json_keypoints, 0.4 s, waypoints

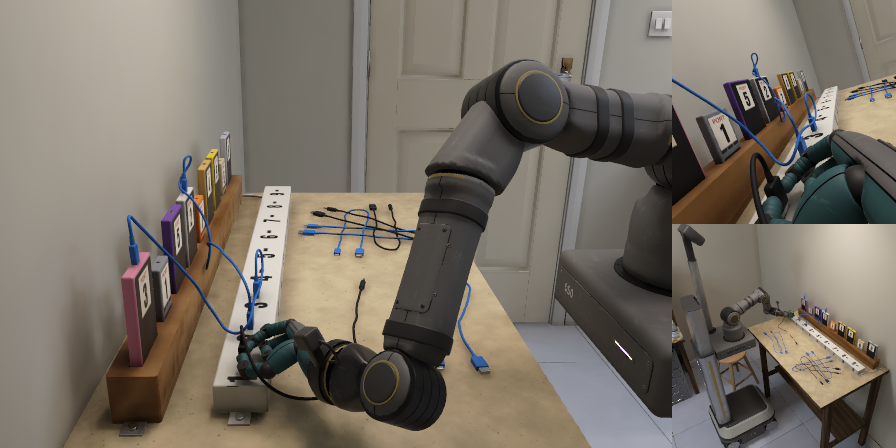R 603 86 865, 92 -15 -37, -11 -99 13, 4, tips 19 27 90, 15 51 93, 6 38 53. Base. Camera 522 713 1243, -4 -94 -33, -100 4 1
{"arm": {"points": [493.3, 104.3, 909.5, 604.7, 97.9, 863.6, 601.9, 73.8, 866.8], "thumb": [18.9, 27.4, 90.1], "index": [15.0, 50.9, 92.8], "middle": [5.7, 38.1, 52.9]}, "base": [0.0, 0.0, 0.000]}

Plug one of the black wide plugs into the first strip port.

{"arm": {"points": [493.9, 104.8, 901.5, 604.7, 97.4, 855.0, 602.6, 77.6, 857.4], "thumb": [18.1, 49.6, 75.8], "index": [20.5, 28.1, 75.4], "middle": [5.7, 37.3, 53.4]}, "base": [0.0, 0.2, 0.000]}
